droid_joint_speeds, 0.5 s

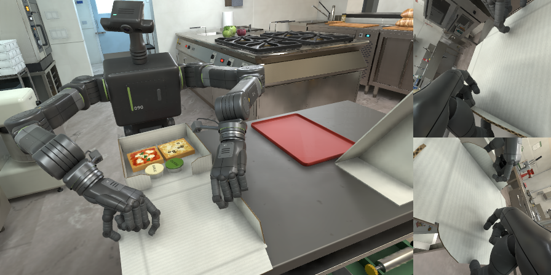R joints 100 27 -79 55 104 -53 -55, 743 -132 856, 35 1 -94, 32 94 13, 40, tips 15 9 115, 15 84 116, 6 44 74, -10 40 66, -21 39 60. L joints 109 23 -92 63 80 -48 -2, 748 90 875, 28 12 -95, -71 69 -12, 27, tips 15 -18 108, 17 -76 107, 6 -43 74, -10 -40 66, -21 -39 59. Torso joints 145. Base. Camera 1168 -98 1279, -85 28 -46, 34 94 -6

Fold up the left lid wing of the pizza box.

[-0.01, 0.01, 0.02, 0.00, 0.02, 0.01, -0.02, 0.78, -0.002, -0.001, 0.000, 0.000, 0.000, 0.000, 0.000, 0.000, 0.000, 0.000, 0.000, 0.000, 0.000, 0.000, 0.000, 0.00, -0.04, -0.03, -0.09, 0.15, -0.15, -0.62, 0.79, 0.001, 0.002, 0.000, 0.000, 0.000, 0.000, 0.000, 0.000, 0.000, 0.000, 0.000, 0.000, 0.000, 0.000, 0.000, 0.000, 0.000, 0.000, 0.000]
